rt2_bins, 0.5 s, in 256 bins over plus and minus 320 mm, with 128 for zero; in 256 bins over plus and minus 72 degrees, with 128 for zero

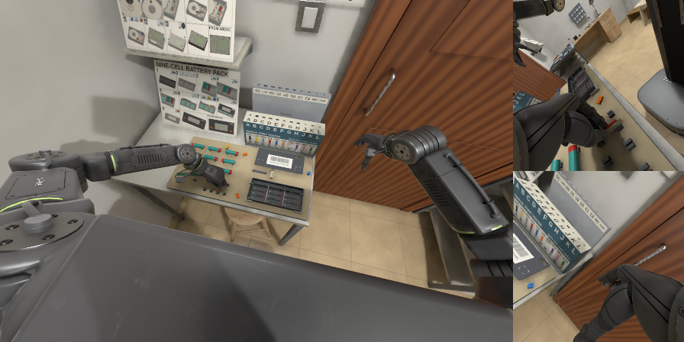R 527 -263 215, 0 0 -100, 99 14 0, 81, tips 13 -10 103, 18 89 104, 3 89 105, -11 90 102, -24 88 86. L 384 234 42, 0 0 -100, 3 100 0, 0, tips 12 -35 104, 19 -44 106, 5 -45 105, -8 -34 50, -18 -33 45. Base. Head 12 60. Camera 119 14 695, 49 10 -87, 21 -98 0

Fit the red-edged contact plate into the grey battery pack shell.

0 128 128 128 128 128 128 0 128 128 128 128 128 128 128 128 128 128 128 128 128 128 128 129 77 133 128 128 128 255 128 128 128 128 128 128 128 128 128 128 128 127 128 128 128 128 128 128 128 128
